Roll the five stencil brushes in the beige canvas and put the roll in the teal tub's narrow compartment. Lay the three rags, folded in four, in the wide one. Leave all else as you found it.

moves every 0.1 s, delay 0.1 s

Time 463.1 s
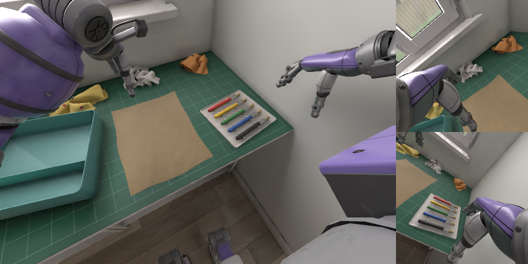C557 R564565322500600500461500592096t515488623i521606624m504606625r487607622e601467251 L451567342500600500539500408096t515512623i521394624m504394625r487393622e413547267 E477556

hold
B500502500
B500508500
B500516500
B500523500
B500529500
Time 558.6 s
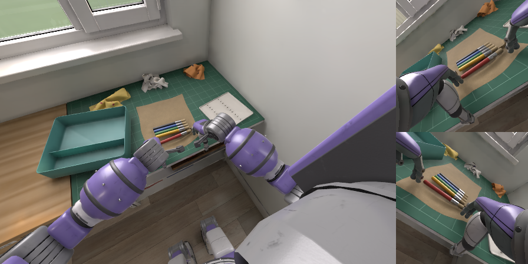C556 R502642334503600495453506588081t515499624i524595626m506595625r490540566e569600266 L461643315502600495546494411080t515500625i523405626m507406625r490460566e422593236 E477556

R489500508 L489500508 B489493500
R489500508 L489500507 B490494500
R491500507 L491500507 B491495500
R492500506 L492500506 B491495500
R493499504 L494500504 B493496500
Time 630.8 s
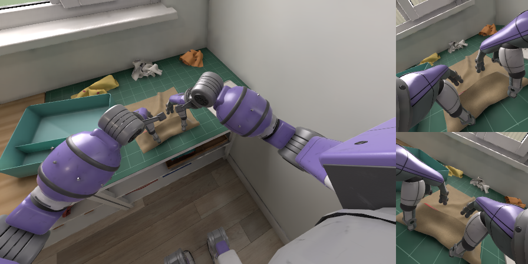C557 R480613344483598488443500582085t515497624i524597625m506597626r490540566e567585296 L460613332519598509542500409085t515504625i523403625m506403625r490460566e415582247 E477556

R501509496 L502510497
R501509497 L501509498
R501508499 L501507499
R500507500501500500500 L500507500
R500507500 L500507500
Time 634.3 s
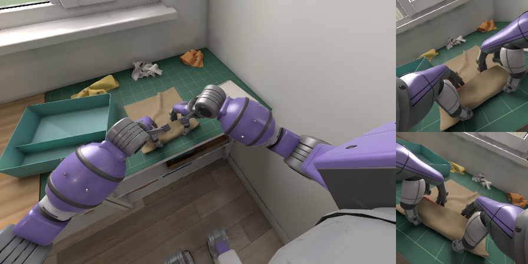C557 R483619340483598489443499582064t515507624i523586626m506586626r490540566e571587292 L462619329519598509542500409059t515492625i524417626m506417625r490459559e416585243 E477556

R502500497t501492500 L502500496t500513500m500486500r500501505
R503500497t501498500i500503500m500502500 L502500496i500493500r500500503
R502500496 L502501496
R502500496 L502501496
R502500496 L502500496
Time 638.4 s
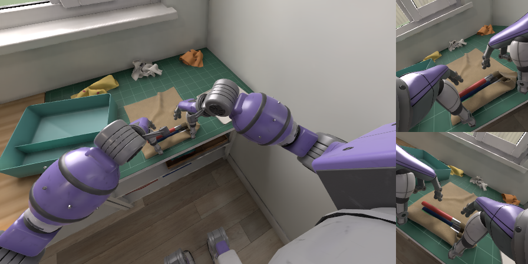C557 R489610335483598489443499582091t515494625i523600626m506600626r490540566e578583291 L463610320518598509542501409090t515506625i524401626m506400625r490460566e414584241 E477556

R511492500506498498500 L493491492502506504500
R513492499507498497500 L493492490502508505500
R513492500506498497500 L494493490502508504500
R511494500505498498500 L495494492502506504500
R507497500504498499500 L496496495501504502500
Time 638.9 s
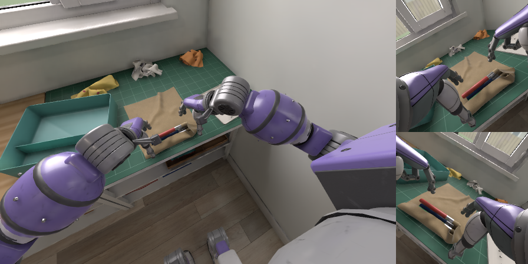C557 R495605335487599498440493580091t515494625i523600626m506600626r490540566e584580291 L460606316513599511531507405090t515506625i524401626m506400625r490460566e407580238 E477556

R504498500502499499500 L498498497
R501499500 L499499499500501500500
hold
hold
B504500500
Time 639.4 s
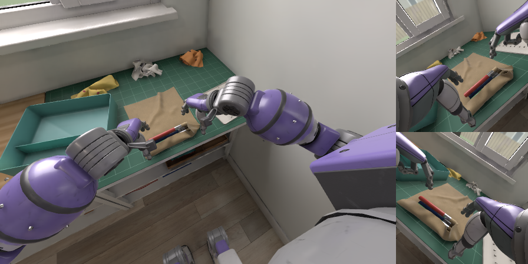C557 R497605335488599501439492579091t515494625i523600626m506600626r490540566e586579290 L459605315511599512527508404090t515506625i524401626m506400625r490460566e405579236 E477556

B516500500
B532500500
B546500501
B554500501
B554500501
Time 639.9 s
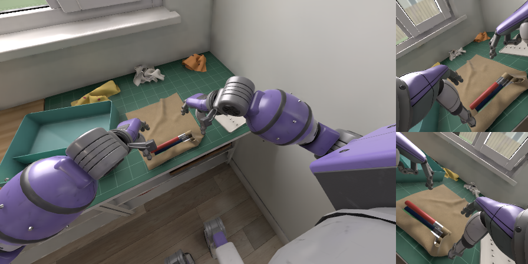C556 R491606335488599501438492578091t515494625i523600626m506600626r490540566e582580288 L453605315511599512528508404090t515506625i524401626m506400625r490460566e401580233 E477556

L500500499 B547500501
B531500501
B514500500
hold
hold
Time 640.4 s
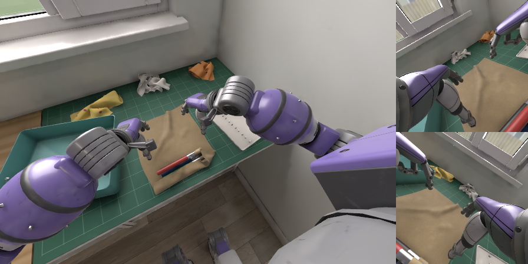C557 R498608330488599501438492578091t515494625i523600626m506600626r490540566e588582286 L460608309511599511528508404090t515506625i524401626m506400625r490460566e408582230 E477556

hold
hold
hold
hold
hold
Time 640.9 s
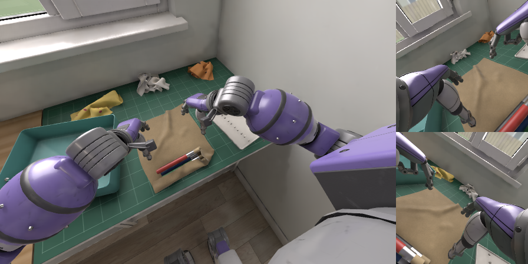C557 R492603329488599501438492578091t515494625i523600626m506600626r490540566e582577285 L454603308511599512528508404090t515506625i524401626m506400625r490460566e402578229 E477556

Rm500499500
Rt500499500i498501500m499487498
Rt500497499i495504499m499462486
Rt500495499i493505499m500450464
Rt500495498i494504498m501463457
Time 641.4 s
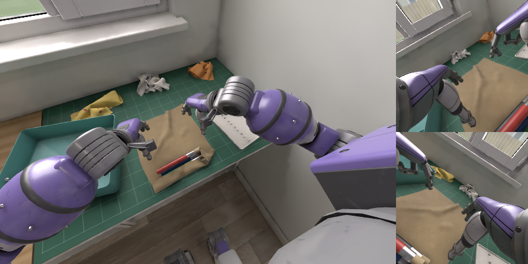C557 R492603329488599501438492578080t515492624i520603625m505572618r490540566e582577286 L454603308511599512528508404090t515506625i524401626m506400625r490460566e402578229 E477556

Rm501482469
Rm501495487
Rt500499500m500498493
Rm500500495
Rm500500496
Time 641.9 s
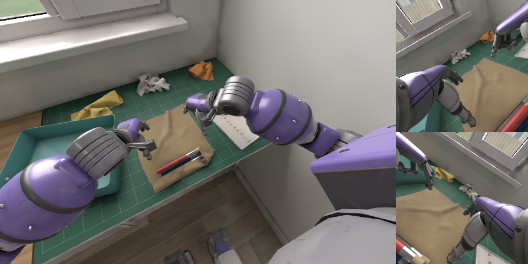C557 R492603329488599501438492578070t515487623i515601625m506544577r490540566e582577286 L454603308511599512528508404090t515506625i524401626m506400625r490460566e402578229 E477556

Rt500503501i499500500 Lt500501500i500499500
R497500502499500499500t500512501i500495500 L498500501t500496500i500505500m500506500
R493499506498501498500t500517501i500490500 L496499503499500498500t500490500i500511500m500512500
R488499510497502496500t500514501i500489500 L492498506498499497500m500512500
R483499515496502494500t500512500i500489500 L488497509497499496500t500492499i500509499m500505500
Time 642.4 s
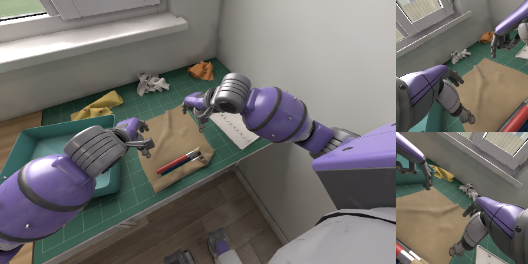C557 R491603331490599499438494579052t515501624i515593626m506544574r490540566e580578287 L453603309513599511529507404075t515499625i524409626m506409625r490460566e401577229 E477556

R479498517495502494500t500511500i500488500 L485497510496499496500t500493499i500503499m500505500
R478498518495502493500t500505500i500496500 L485497510496499495500t500497500i500503500
R479498517495502493500t501516499i501485499m500500497r500500498 L486496510497499495500i500502500m500501500
R480498517495502493500t500502500i500497500m501500500r500500501 L486496510497499495500t500495500i499504500m500503500r500500499
R479498517495503493500t500508499i500490499m500500499r500501500 L486497510497499496500t500498500i500501500m500501500r500500501
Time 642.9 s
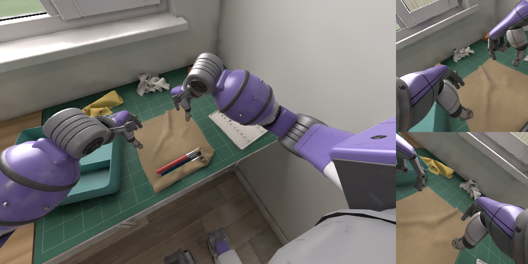C557 R481602339502600490441509581027t516518624i516576625m506544573r490540565e562578297 L447601314521598505531499405062t515492625i524416625m506415625r490460566e399574230 E477556

R479499518496503493500t499495500i499505500m500500502r500500501 L486497511497499496500t500497500i500501500m500503500r500501500
R481500517495502494500 L487498511496499495500t500501500i500499500m500499500r500500501
R483502515494502494500i500505500m500500501 L488498513496499495500i500499500
R485504513494502495500 L490499515495500495500
R486507512493502495500 L490501516495500494500
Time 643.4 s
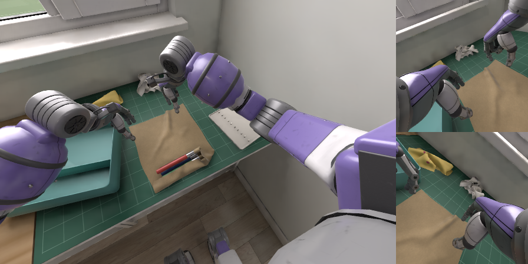C557 R471602347513597480447524581032t515514624i515579625m506543574r490540566e544573305 L440600320529596499532489406059t515490625i524416625m506416625r490460566e398571233 E477556

R487508512492502495500 L490501517495499494500
R488509512492502495500 L491502518494499494500
R489509510493502496500 L492502517494499495500
R491510508494502496500 L493502516495499495500
R494510505 L494502514496499496500
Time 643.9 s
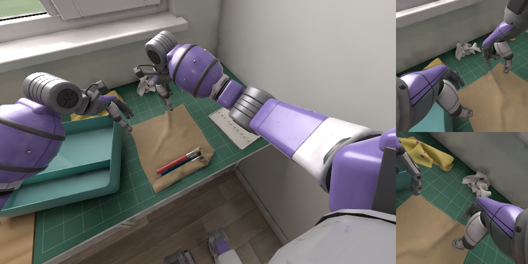C557 R465606352520592466452540579032t515514624i515579625m506543574r490540566e530566309 L436601328539592489531476408059t515490625i524416625m506416625r490460566e400569240 E477556

R497510503499501499500 L495503512496500497500
R499511501 L496503510496500497500
R500512500500500500500 L497503510497499497500
R500511500 L497503509497499498500
R500508500 L498503506498499499500
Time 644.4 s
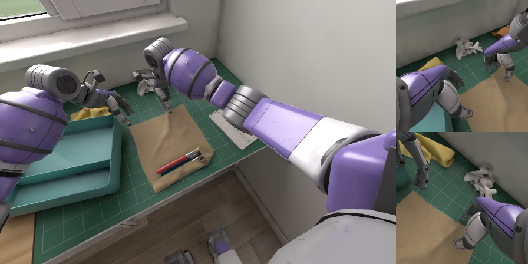C557 R464612353521591463454542578032t515514624i515579625m506543574r490540566e525565308 L434602334545588483530468410059t515490625i524416625m506416625r490460566e403567247 E477556

L499501504499500499500
R500502499
L500500500
hold
hold
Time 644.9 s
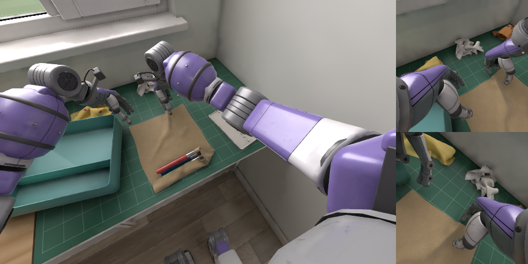C557 R464614353521591464454542578032t515514624i515579625m506543574r490540566e525566308 L433602335546587482529466411059t515490625i524416625m506416625r490460566e404566249 E477556

hold
R501501500499500499500
R500502499498500499500
R500502498497500499500
R500503498497500498500
R501502498
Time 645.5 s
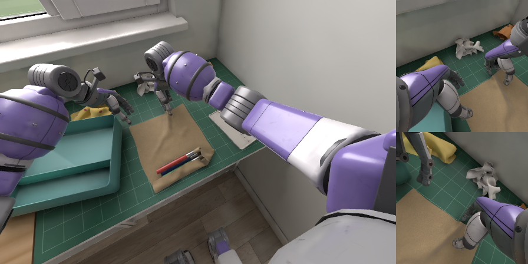C557 R464614353523589461455545577032t515514624i515579625m506543574r490540566e524566308 L433602335546587482530466411059t515490625i524416625m506416625r490460566e404566249 E477556

R501501497
R502500496
R503500496
R503500496
R502500495
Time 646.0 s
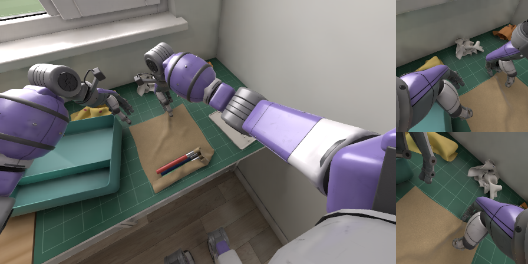C557 R465615351524589460455546576032t515514624i515579625m506543574r490540566e525566308 L433602335546587482530466411059t515490625i524416625m506416625r490460566e404566249 E477556

R501500495
R502500496
R502500496
R502500496
R502501496
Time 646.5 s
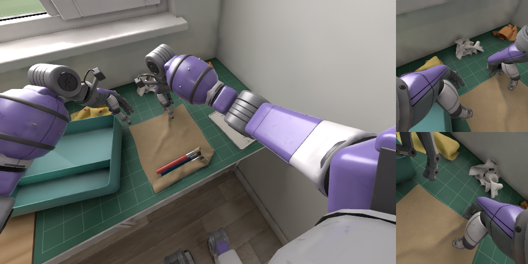C557 R466615349524589460455546576032t515514624i515579625m506543574r490540566e527568307 L433602335546587482529466411059t515490625i524416625m506416625r490460566e404566249 E477556

R502500496
R502500497
R502500498
hold
hold
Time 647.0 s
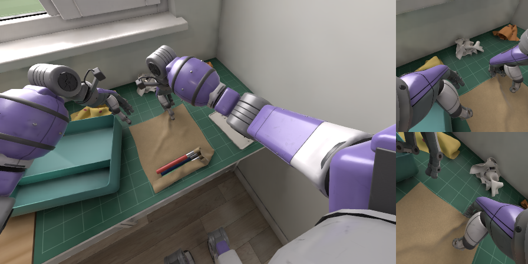C557 R467615347524589460455546576032t515514624i515579625m506543574r490540566e528569306 L433602335546587482529466411059t515490625i524416625m506416625r490460566e404566249 E477556

hold
R499500501t500506500i500495500
hold
R498501502i500495500
Rt500504500i500496500
R499500502t500504500i500496500
R499500502i500496500
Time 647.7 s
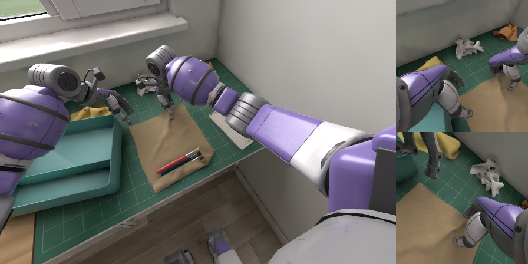C557 R467615348524589460455547576023t515520624i515573625m506543574r490540566e528569306 L433602335546587482530466411059t515490625i524416625m506416625r490460566e404566249 E477556

R499500502t500504500i500496500
R499501502t500504500i500496500
R499501502t500504500i500496500
R499500502t500504500i500496500
R499500502t500504500i500496500
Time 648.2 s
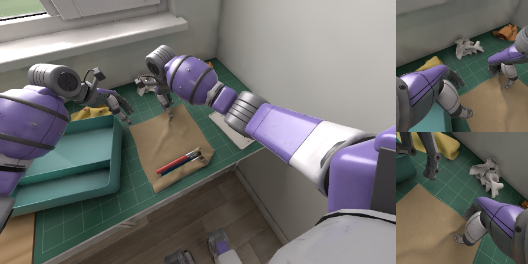C557 R466615349524589460455547576015t515526624i515567625m506543574r490540566e527568307 L433602335546587482530466411059t515490625i524416625m506416625r490460566e404566249 E477556

R499501502t500504500i500496500
R499501502t500504500i500496500
R499500502t500504500i500496500
R499500502t500504500i500496500
R499500502t500504500i500495500
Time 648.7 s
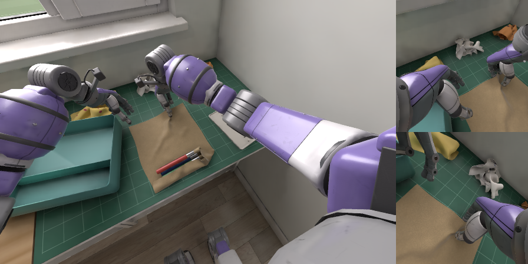C557 R466615350524588460455547576006t515532624i516562625m506543574r490540566e526568307 L433602335546587482530466411059t515490625i524416625m506416625r490460566e404566249 E477556

R498500502t500504500i501495500
R498500502t500504500i501495500
Rt500504500i501495500
Rt499504500i500495500
Rt499505500i500495499
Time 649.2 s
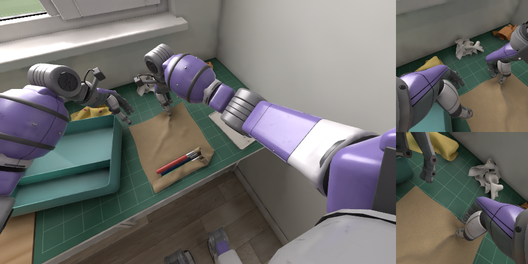C557 R465615351524589460455546576000t515537624i517555626m506543574r490540566e525567307 L433602335546587482530466411059t515490625i524416625m506416625r490460566e404566249 E477556

Rt500505500i501494499
Rt500507499i501494498
Rt500506499i500497499
Rt502516494i503485494m500500498r500500499
Rt503527487i505472487m500500497r500500497
Rt505535481i507464480m500500497
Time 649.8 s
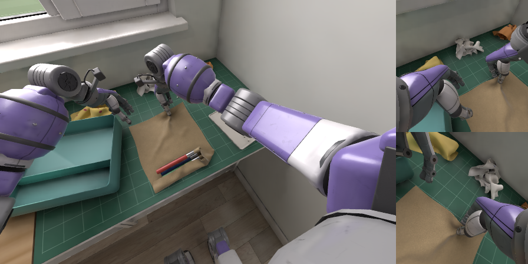C557 R465616351524589460455546576000t515540625i517554626m506543574r490540566e525567307 L433602335546587482530466411059t515490625i524416625m506416625r490460566e404566249 E477556

Rm500500497r500500497
Rm500500497r500500497
Rm500500497
R501498500499500501500m500500497r500500497
R501496500499500503500m500500497
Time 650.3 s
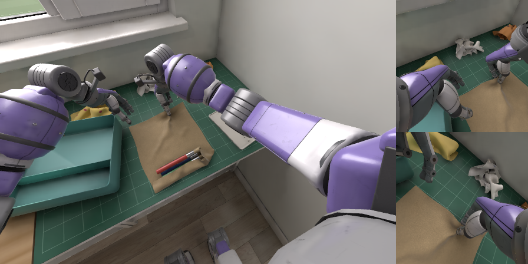C557 R465616351524589460455546576000t515540625i517553626m506544569r490540561e525567307 L433602335546587482530466411059t515490625i524416625m506416625r490460566e404566249 E477556

R501494499500500505500m500500497r500501497
R501491498500500507500m500500497
R502490499500500507500r500501498
R503490499500500507500m500501498r500501499
R502490499500500508500
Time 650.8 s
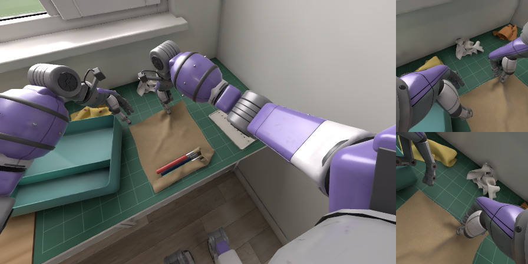C557 R465612350516590460451543576000t515540625i516553626m506544564r490541557e529569307 L433602335546587482529466411059t515490625i524416625m506416625r490460566e404566249 E477556

R502490499499500508500r500501499
R502490498499500508500
R502490499500500507500e512502500
R501493499500500505500e510501500
R501495499500500504500
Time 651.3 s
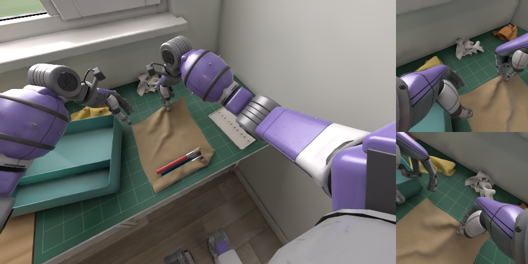C557 R466607350503591459446536576000t515540625i517552626m506545563r490543556e536571306 L433602335546587482529466411059t515490625i524416625m506416625r490460566e404566249 E477556

hold
hold
hold
hold
hold
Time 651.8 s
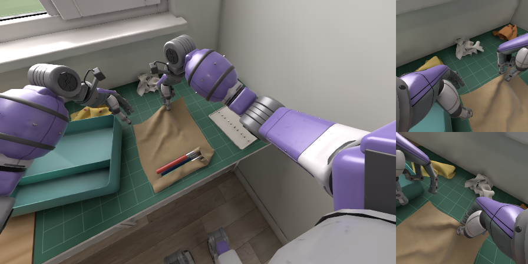C557 R466606349500591459444534576000t515540625i517552626m506545563r490543556e537571306 L433602335546587482530466411059t515490625i524416625m506416625r490460566e404566249 E477556

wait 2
L503501502499500500500t500497500i500504500m500503500
L506503505i500502500m500502500r500500499
L510506507498500499500t500485499i499507500m500507499r500500498
L512508508497500499500t500497500i500502500m500503500r500500499e509497512
L514508509496500499500t500491499i500506500m500506499r500500499
L514508510496500499500t500505500i500499500m500500501r500500501
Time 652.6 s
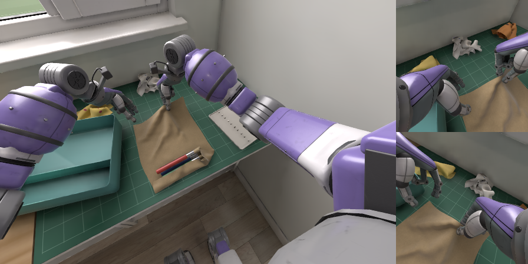C557 R466606349500591459444534576000t515540625i517552626m506545563r490543556e537571306 L437605338546586479529463412045t515481624i523422625m506421625r490460565e407566253 E477556

L515509510496500499500i500499500m500499500
L514509510497500499500
L513508508498499499500m500499500
L512508506498499499500
L510509503498500499500
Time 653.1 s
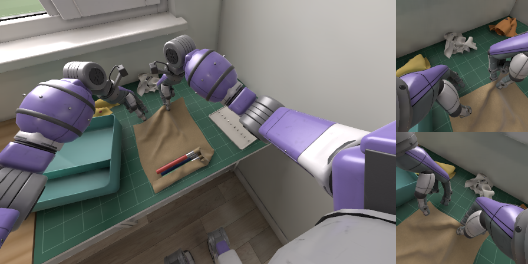C557 R466606349500591459444534576000t515540625i517552626m506545563r490543556e537571306 L444609342548584474528457414049t515485624i523421625m506421625r490460566e414564260 E477556

L508509502498500500500
L507508500498500500500
L508507500
L507505498499500499500
L505503496
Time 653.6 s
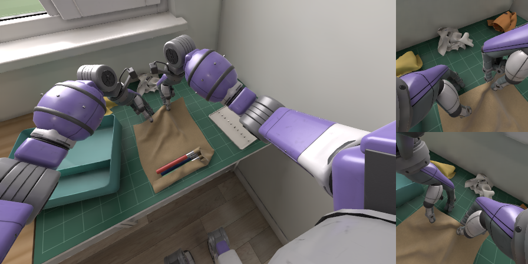C557 R466606349500591459444534576000t515540625i517552626m506545563r490543556e537571306 L449613343549582471528454416050t515486624i523421625m506421625r490460566e418565262 E477556

L505501494500500500500
L504501493
L504501493
L505500493
L505500493
